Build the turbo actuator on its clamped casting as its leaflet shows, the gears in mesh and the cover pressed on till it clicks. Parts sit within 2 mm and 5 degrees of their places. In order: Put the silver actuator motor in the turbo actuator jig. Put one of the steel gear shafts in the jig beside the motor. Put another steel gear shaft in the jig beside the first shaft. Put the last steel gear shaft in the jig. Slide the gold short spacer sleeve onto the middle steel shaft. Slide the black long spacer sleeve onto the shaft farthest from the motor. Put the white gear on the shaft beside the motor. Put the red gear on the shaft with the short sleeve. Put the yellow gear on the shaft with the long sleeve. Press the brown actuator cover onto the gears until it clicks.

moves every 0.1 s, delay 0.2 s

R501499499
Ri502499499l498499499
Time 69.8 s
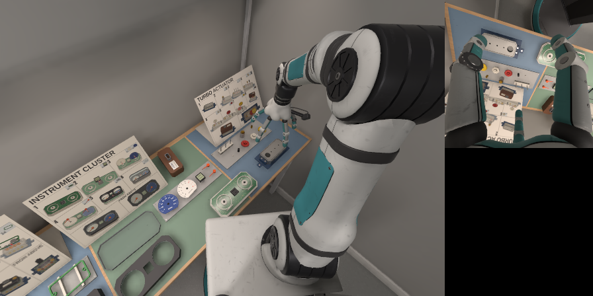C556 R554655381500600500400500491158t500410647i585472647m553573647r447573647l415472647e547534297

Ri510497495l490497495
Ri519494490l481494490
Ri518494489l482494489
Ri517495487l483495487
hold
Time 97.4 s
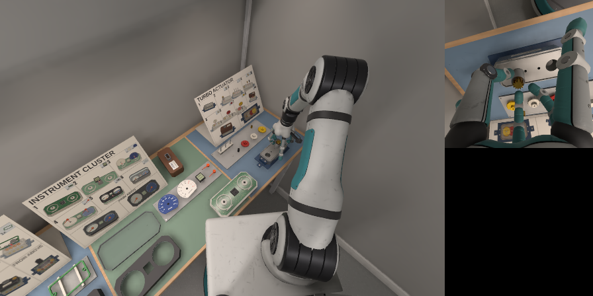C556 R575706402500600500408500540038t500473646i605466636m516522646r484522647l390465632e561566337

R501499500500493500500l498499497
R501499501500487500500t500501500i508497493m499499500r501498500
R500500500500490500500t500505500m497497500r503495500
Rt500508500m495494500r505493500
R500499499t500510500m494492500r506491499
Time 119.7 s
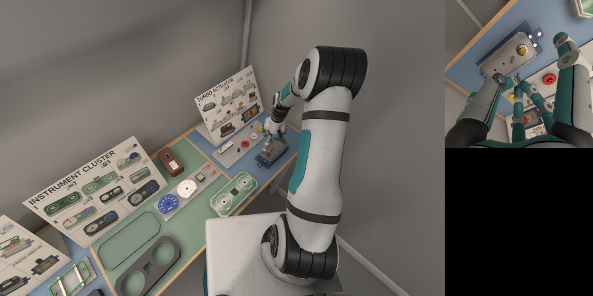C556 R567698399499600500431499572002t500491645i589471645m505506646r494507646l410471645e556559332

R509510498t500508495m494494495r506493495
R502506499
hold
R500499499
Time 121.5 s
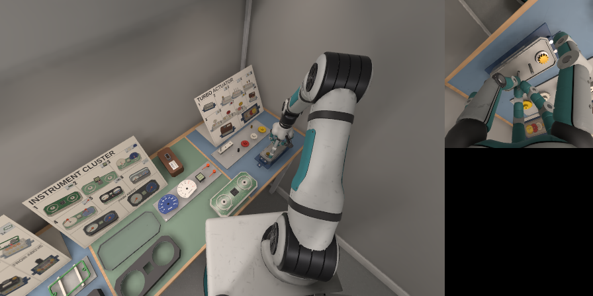C556 R573706399498600502431497572001t500491645i589471645m505506646r494507646l410471645e560563335

R500503499
R500504499
hold
hold
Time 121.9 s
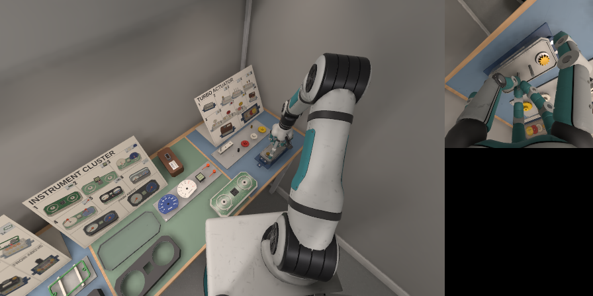C556 R573708399498600502431497572001t500491645i589471645m505506646r494507646l410471645e561565336

hold
R500502499
R500506499
R500507499
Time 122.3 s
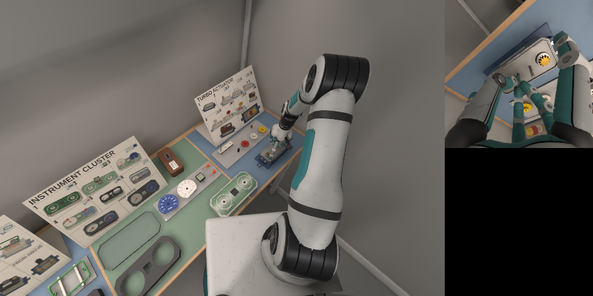C556 R573708399498600502431497572001t500491645i589471645m505506646r494507646l410471645e561565336

R500505500t500507496m496495497r504494496
Rt500502499m499498499r501498499
R500500499t500499500m500501500r500501500
Rm500501500r500501500
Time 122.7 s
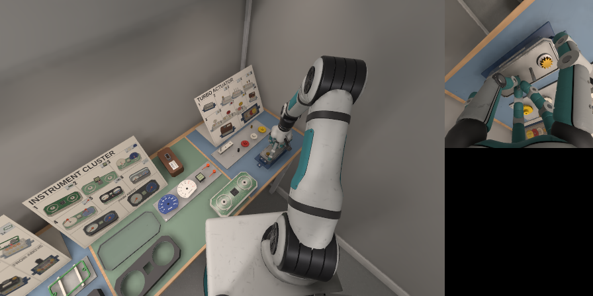C556 R573711399498600502431497572002t500491645i589471645m505506646r494507646l410471645e561567337

Rt500499500m500501500r500501500
Rm501501500r499501500
Rt500497500i502499499m502503500r498503500l498500499
hold
Ri503499499l497499499
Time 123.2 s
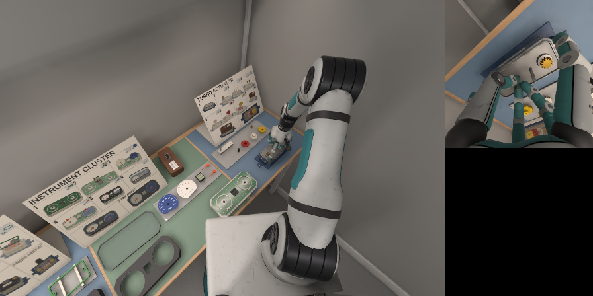C556 R572711399498600502431497572006t500489646i589471645m506508646r493509646l410471645e561567337

Rt500499500i511497494m501502500l489496493
Rt500498500i513496492m501502500r500501500l486495491
Rt500498501i513496492l486495490
Ri511496492r500501501l488496491
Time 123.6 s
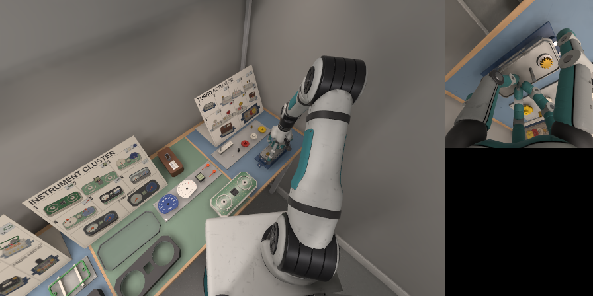C556 R572711399498600502431497572011t500487645i596469641m508511646r491511646l403468641e561567337

Ri509497493
Ri506498495l495499496
hold
Ri502499498
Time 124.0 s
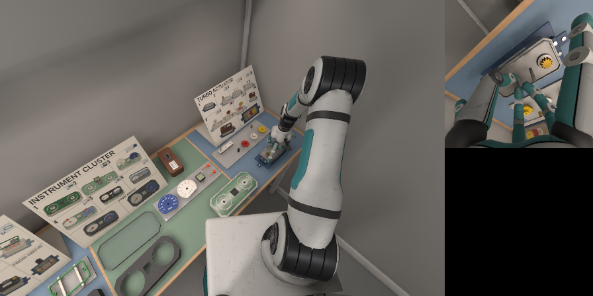C556 R572711399498600502431497572014t500485646i611464631m509512646r491512647l389464631e561567337

hold
R501497499
R501493499
R500487499
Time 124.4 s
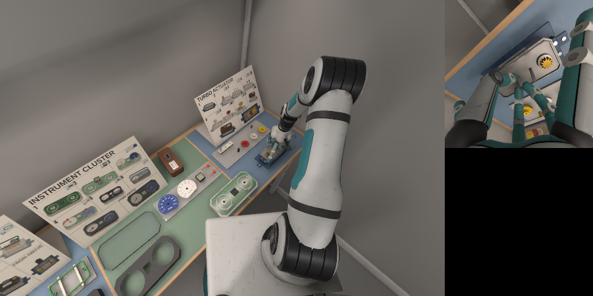C556 R572711399498600502431497572014t500485646i612463630m509512646r491512647l388464630e561567337

R500480499
R494478499t500499500m501502500r499501499
R484479499
R470484499r499501500
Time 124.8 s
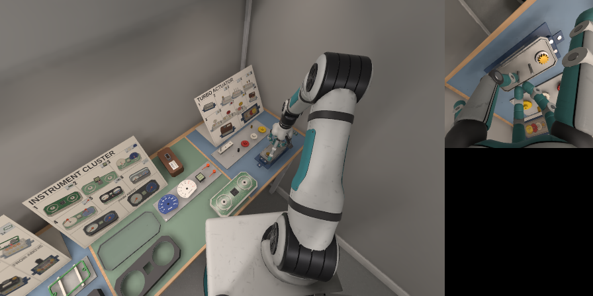C556 R572705399498600503431497572014t500485646i612463630m509512646r491512647l388464630e560564335

R458490499500500499500
R450495498
R447498498499500500500
R448499499
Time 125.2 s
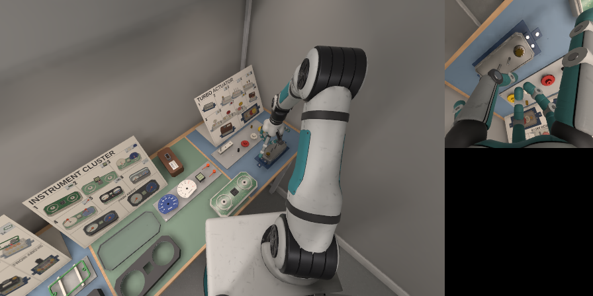C556 R558699399499600502431497572017t500484646i612463630m510514646r490513647l388464630e553559332

R449499499
R449499499
R449499499500500500500
R448500499
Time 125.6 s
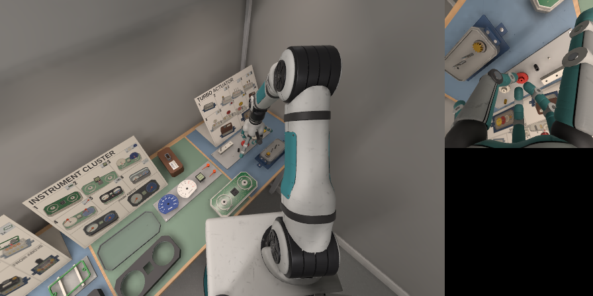C556 R535699398499600501431498572017t500484646i612463630m510514646r490513647l388464630e542558332

R449503498499500500500
R451508498
R454514499
R466522499
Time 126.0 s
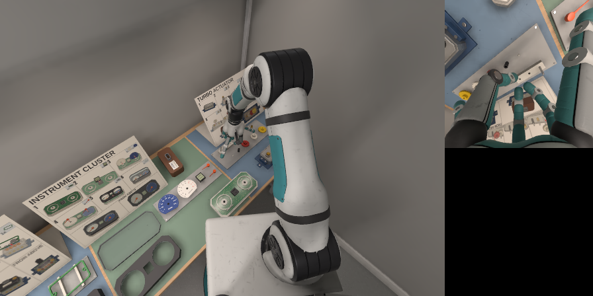C556 R513700398500600501431500572017t500484646i612463630m510514646r490513647l388464630e530560332

R483529499
R495526499
R500517499
R501509499500499500500
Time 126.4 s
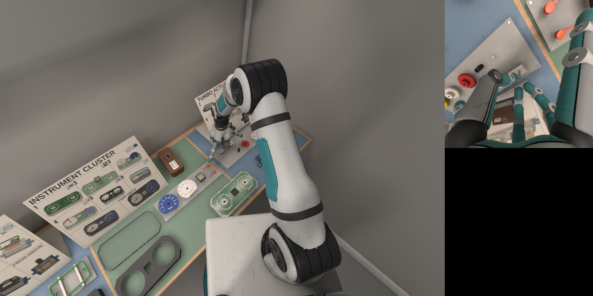C556 R500712398500600500431500573017t500484646i612463630m510514646r490513647l388464630e521570337

R501505499
R501502500
hold
R501499499
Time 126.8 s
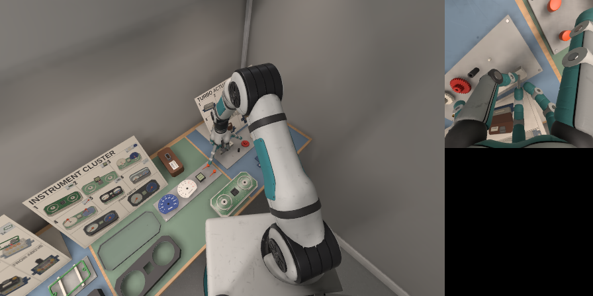C556 R500715398500600500430500572017t500484646i612463630m510514646r490513647l388464630e521572338

hold
hold
hold
hold
R502499499
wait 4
R501499498t500502500m500499500r501499500
Rt500505500m498497500r503496500
R501499499
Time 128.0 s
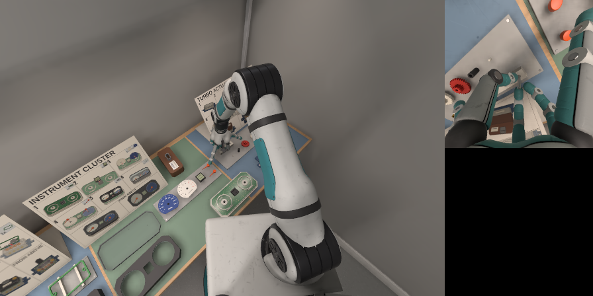C556 R500715398500600500431500572017t500484646i612463630m510514646r490513647l388464630e521572338

Rt500504500m497496500r503496500
Rm497496500
Rt500507496i499500500m496495497r505494496l501500501
Rt500501500i501500499m499499500r501499500l500500499
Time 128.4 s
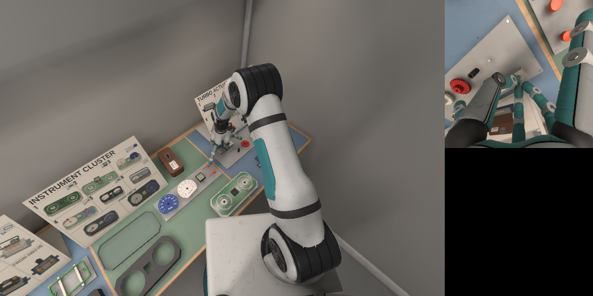C556 R500715398500600500431500572008t500489647i612463630m508510647r493509647l388464630e521572338

R501497499m499499500
R501493499t500502499i502499498m498498499r502498499
R501487499t500507496i499500501m496494496r505494496l501500500
R502482499t500506496i495502504m496495496r504495496l503501503
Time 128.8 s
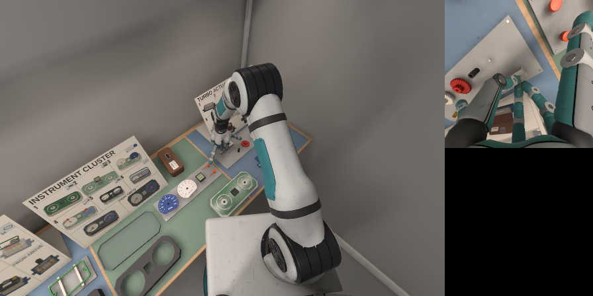C556 R500714398500600500431500572005t500490646i611464631m506509647r494508647l391465633e521571338

R508475500t500504498i493502506m498497498r503497498l505501504
R516471500t500503498i494502505r502498498
R530473502t500504498i494502505m497497498l503501502
R543478503i496501503r503497498l503501502
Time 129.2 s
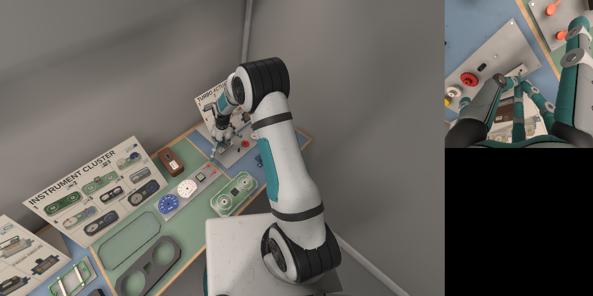C556 R502706398500600500430500572003t500491646i606466636m506508646r494507646l396466637e523567335

R550485503r503497497l504501503
R552491503t500505497i499501501m497496497r503496497l505502503
R552495504i499501501l504501502
R553497503l502501501
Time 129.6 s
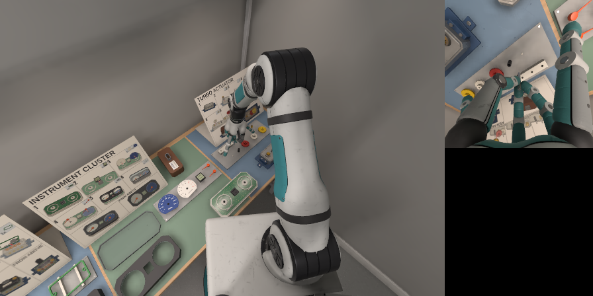C556 R523698400500600500430500572003t500491646i601467639m506508646r494507646l400468640e534559332

R553499503t500506496m496495496r504495496l504501502
R553499503t500507496m496494496r505495496l505502503
R553499504m495494496
R553500504t500509494m494492495r506493495l503501502
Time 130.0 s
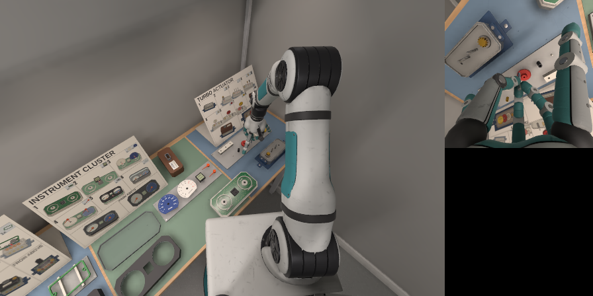C556 R543697401500600500430500572002t500492645i600468640m506508645r494507645l405469642e543559333

R552500503t500510494m494492494
R551500503l501500500
R546503503
R538508502
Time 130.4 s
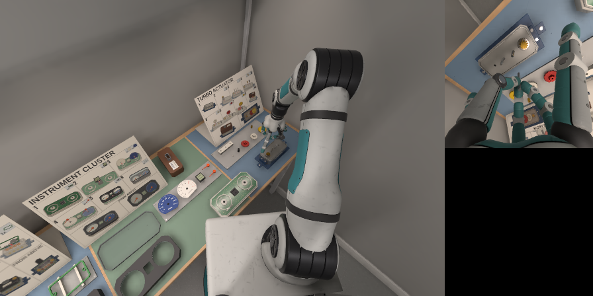C556 R568697403499600500430500572001t500492645i600468640m506507645r495506645l408470645e556561334

R523510501t500509495l502501501
R510510500
R502506500
Rt500508495m495493495r506494496
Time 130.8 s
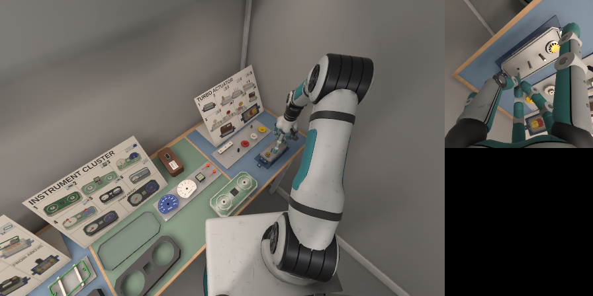C556 R579702404500600500430500572001t500492645i600468640m506507645r495506645l410471645e562565336

Rr505495496
Rt500507495
Rt500507496m495494496
Rr505496497
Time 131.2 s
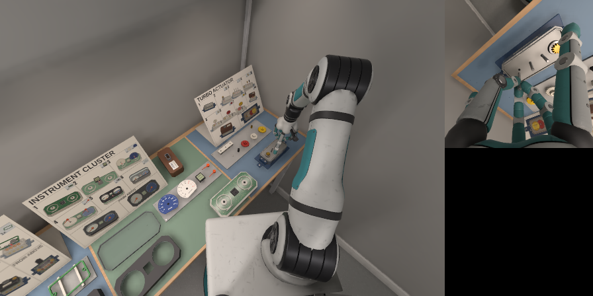C556 R579702404500600500430500572002t500492645i600468640m506507645r495507646l411471645e562566336

Rt500508495m495493495r505495496
R499499499
hold
Rt500507496
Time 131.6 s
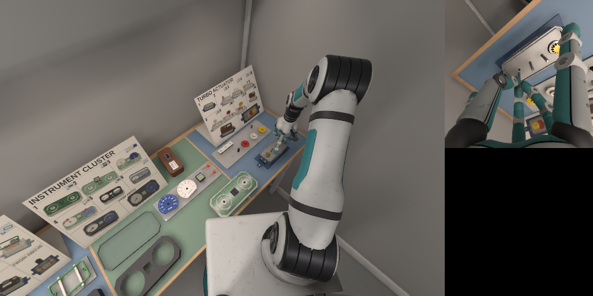C556 R579702404500600500431500572002t500492645i600468640m506508646r495507646l411471645e562566336

hold
hold
R501505499501500501500
R502510499502500502500
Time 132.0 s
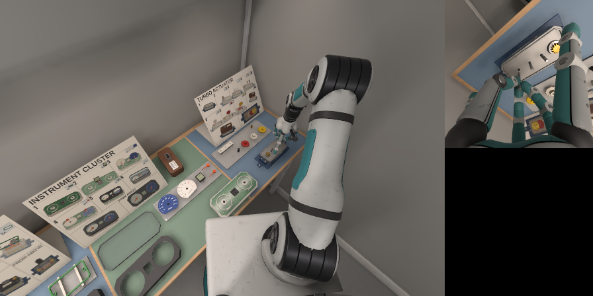C556 R579702404500600500431500572002t500492645i600468640m506507645r495507646l411471645e562566336

R502509498
R501505499
R500503499
R500503499
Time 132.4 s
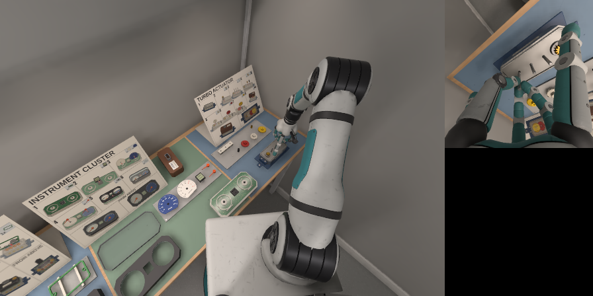C556 R579706404498600502431498572002t500492645i600468640m506507645r495507646l411471645e563568337

R500503499
R500504499
hold
hold
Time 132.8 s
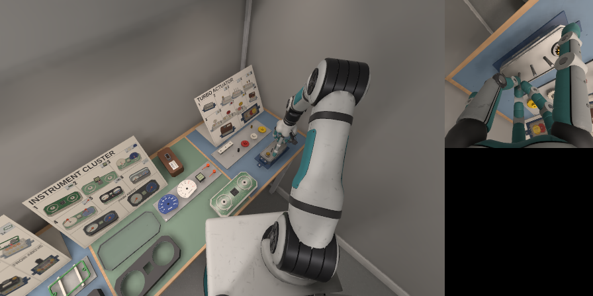C556 R579708404498600502431498572002t500492645i600468640m506507645r495507646l411471645e563568338

hold
R500502499
R500506499
R500506499
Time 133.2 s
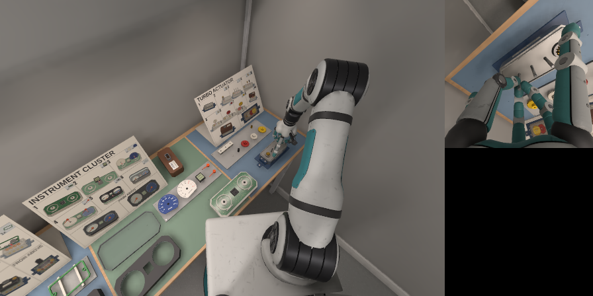C556 R579709404498600502431498572002t500492645i600468640m506507645r495507646l411471645e563569338

R500505499t500506496m496495496r504496497
Rt500502499m499498499r501499499
Rt500499500m500501500r500501500
Rr500501500
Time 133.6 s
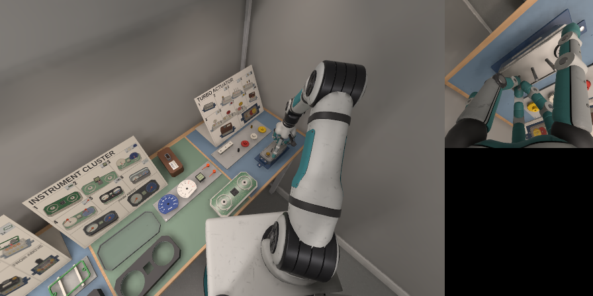C556 R579711404498600502431498572002t500492645i600468640m506508645r495507646l411471645e564571339

Rt500499500m500501500r500501500
Rt500499500m501501500r499501500
Rt500497500m502502500r498502500
hold
Rt500497500i504499497r498503500l492497496
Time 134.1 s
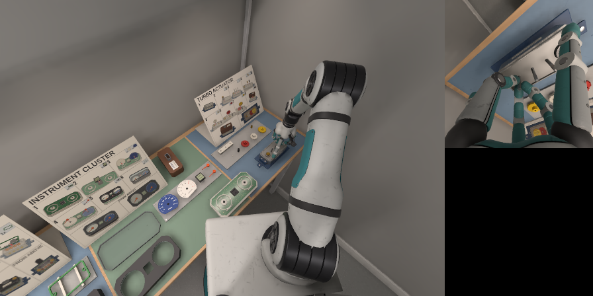C556 R579711404498600502431498572007t500489646i600468640m507510646r493509646l411471645e564571339

Ri508497493m501502500l487496492
Rt500498501l484495489
Ri506498495m500501501r499502501l485495489
Rm500501501
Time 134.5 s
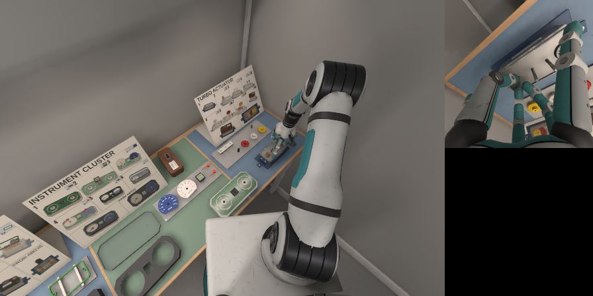C556 R579711404498600502431498572013t500486646i603467638m509512646r492511646l399467639e564571339

Rl494498495
Ri509497492l497499497
hold
R500496499
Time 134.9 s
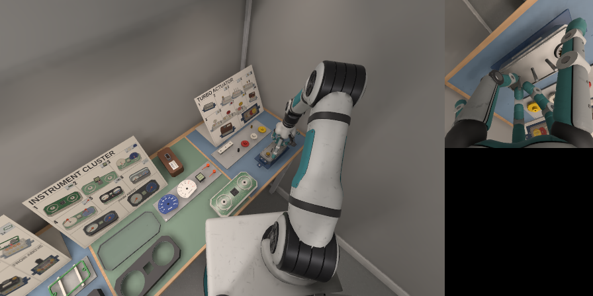C556 R579711404498600502431498572015t500485647i606466635m509512647r491512647l389464631e564571339

R500491499i503499497
R500484499
R499479500t500498500m501501500r499501500
R495478506t500496500i502499498m503503500r498503500
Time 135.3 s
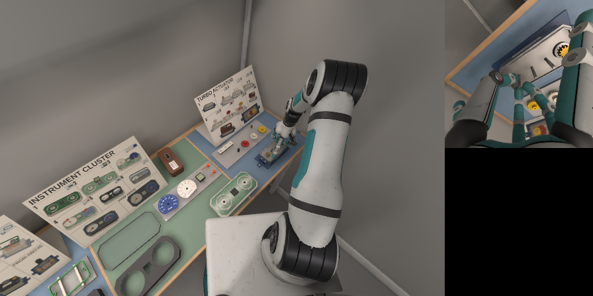C556 R579708404498600502431498572015t500485647i611464631m509512647r491512647l387463629e563568338

R489481513t500496500r498503500
R480486524
R473492532i501500499
R470496536m500501500
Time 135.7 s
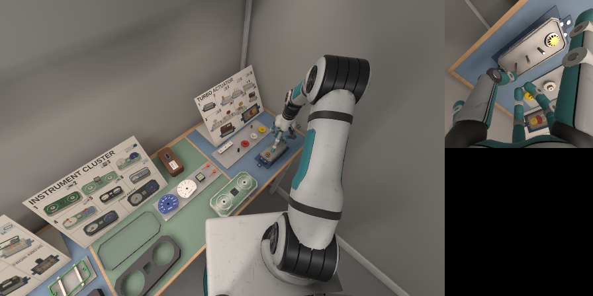C556 R574700411498600502431498572022t500481647i613463629m511515647r489515647l387463629e560567337

R470498537500500499500
R470500536
R470502536500500500500i502499498
R471506536
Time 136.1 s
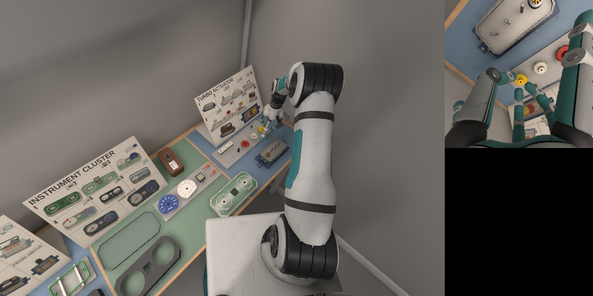C556 R561699427500600501431499572023t500481647i611464631m511516647r489515647l387463629e553576344

R472512534500500500500
R477519527
R484524519500500500500
R493521509
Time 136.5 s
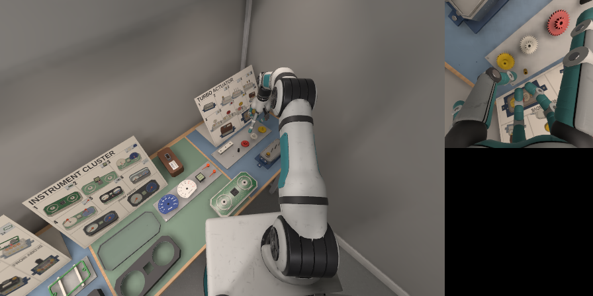C556 R549704441500600500430500572023t500481647i613463629m511516647r489515647l387463629e547593351

R499514502
R501505499
hold
hold
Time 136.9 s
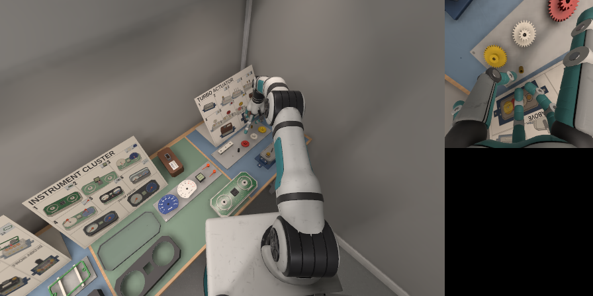C556 R547711444500600500431500572023t500481647i613463629m511516647r489515647l387463629e546601353

R499506498
R498513497
R497519496
R497520497
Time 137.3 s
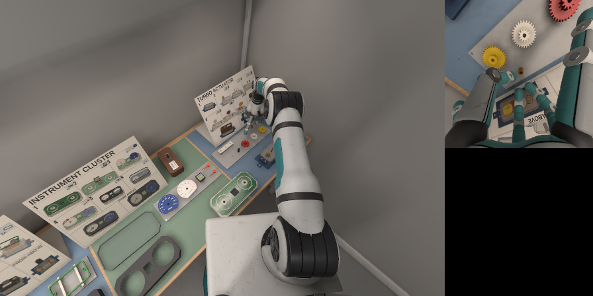C556 R547714443500600500431500572023t500481647i613463629m511516647r489515647l387463629e546603353

R499518497
R500512498
R501506498
hold
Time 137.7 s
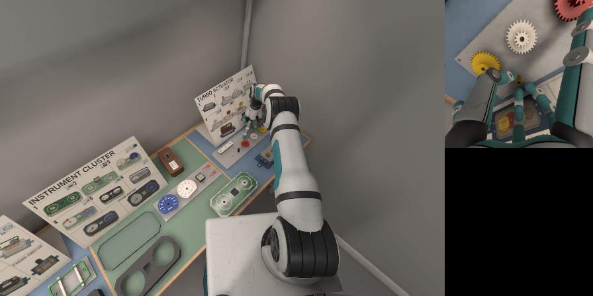C556 R546722442500600500431500572023t500481647i613463629m511516647r489515647l387463629e546608354

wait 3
R500498499
Rt500502500m499499500r501498500
Rt500505500m497496500r503496500
Rt500505500r503496500
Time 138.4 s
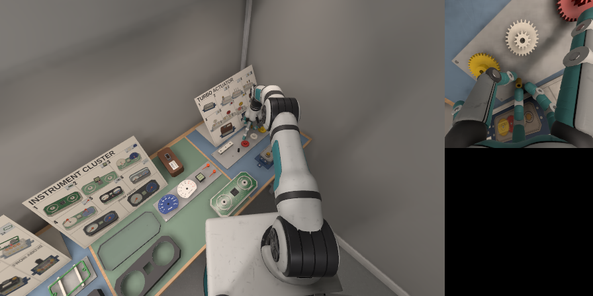C556 R546723443500600500431500572023t500481647i613463629m511516647r489515647l387463629e546608354

Rt500505500m497496500r503495500
Rt500501500m499499500r501499500
Rt500504498i499501501m498496498r503497498l501500501
Rt500501500m499498500r502498500l500499500
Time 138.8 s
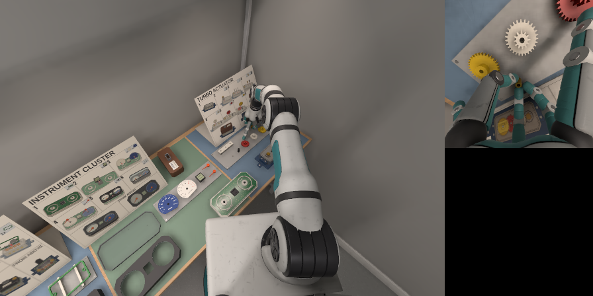C556 R546722443500600500431500572012t500487647i613463629m508512647r492511647l387463629e546608354

Rt500501499m499498499r501498499l500500501
Rt500505497i498500502m497496497r503496497l503501502
Rt500510495i494502505m495493495r505493495l506502505
Rt500510494m495494495r505493495l506502505
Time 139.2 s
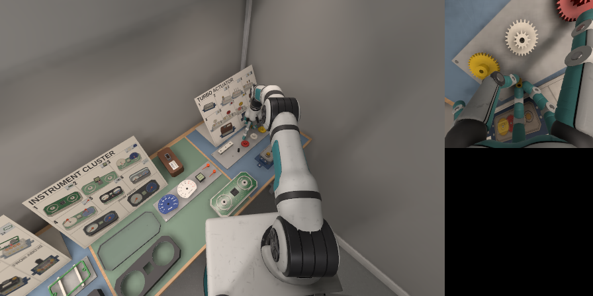C556 R546722443500600500431500572009t500487646i612464630m508510646r493510647l388463630e546608354

R501497499t500509495i494502505m495494496l506502505
R501494499i494502505l506502505
R501490499i494502505l506502504
R501486498i494502504r505493495l506502504
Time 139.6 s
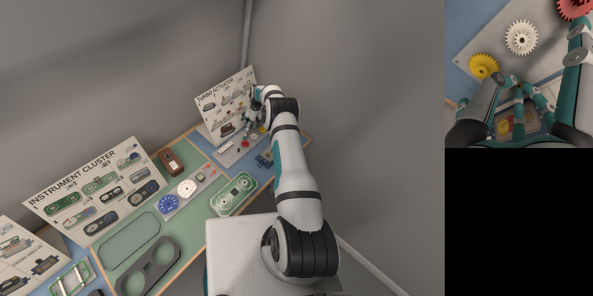C556 R546722443500600500431500572007t500489645i606466635m507510646r493509646l394465635e546608354

R501478497l506502504
R503469496l506502504
R508460488i496501503l507502504
R513456479i494501503m494494496l506502503
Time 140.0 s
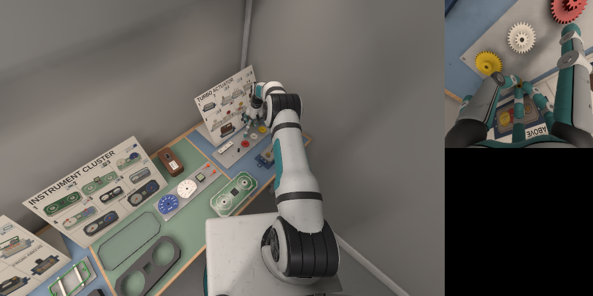C556 R546715442500600500431500572007t500489645i599468640m507510646r493509646l402468640e546599353

R520462469i497501502l505502502
R526473461
R529484456i499500500r506494495l502501501
R530492454i499500500
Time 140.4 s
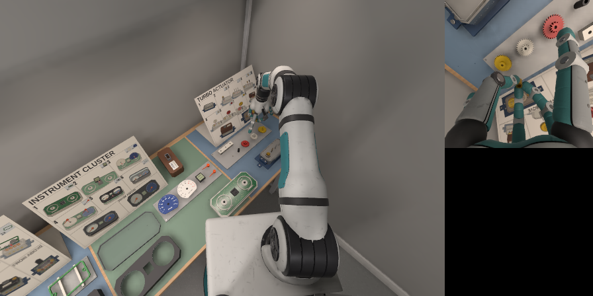C556 R553698432500600501431499572007t500489645i595469643m507510646r493509646l410470644e550577345

R531497453
R531500454i498501501
R528503458
R523507464
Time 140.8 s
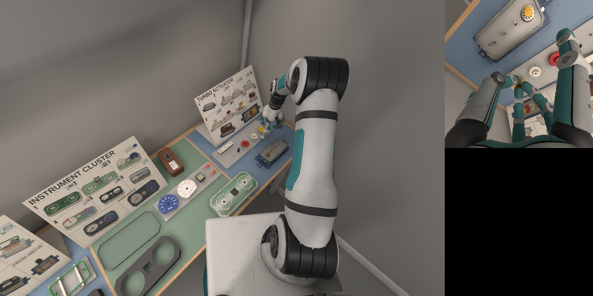C556 R566695413499600501431499572007t500489645i594469643m507510646r493509646l411471645e556564336

R514510477i497501501m495493495
R506511489
R502507497
hold
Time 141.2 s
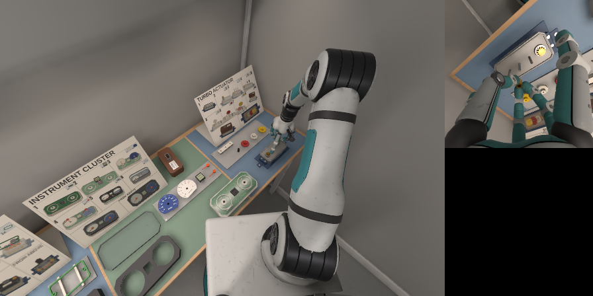C556 R573699400499600500431499572007t500489645i590471645m507510646r494509646l411471645e559561333

hold
hold
R499501497
R498503496500500501500
R498504496
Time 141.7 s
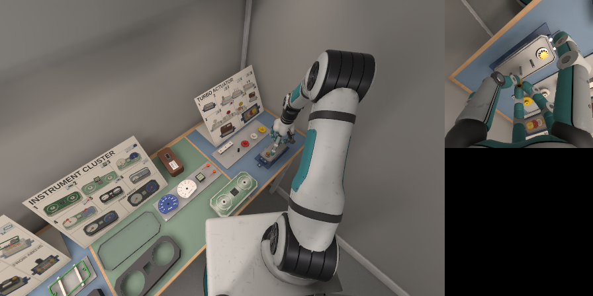C556 R574700400500600500431500572007t500489645i589471645m507509646r494509646l411471645e560562333

R499504497500500501500
R499504498
R500504499
R500503500
